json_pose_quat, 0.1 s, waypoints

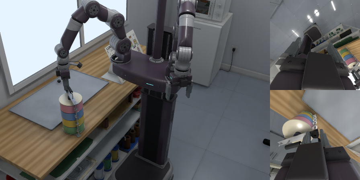R 372 -355 261, 0 1 -100, -64 -76 -1, 34. L 269 283 387, 1 0 -100, 71 -71 0, 94. Base. Camera 1352 652 1174, -72 -41 -56, -51 86 4
{"right": {"position": [0.372, -0.355, 0.261], "rotation": [0.005, -0.939, 0.343, 0.002], "gripper": 0.034}, "left": {"position": [0.269, 0.283, 0.387], "rotation": [0.001, 0.924, 0.381, 0.003], "gripper": 0.094}, "base": [0.000, 0.000, 0.000]}

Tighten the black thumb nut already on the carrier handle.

{"right": {"position": [0.373, -0.355, 0.262], "rotation": [0.002, -0.978, 0.207, 0.001]}, "left": {"rotation": [-0.001, 0.925, 0.379, 0.005]}}
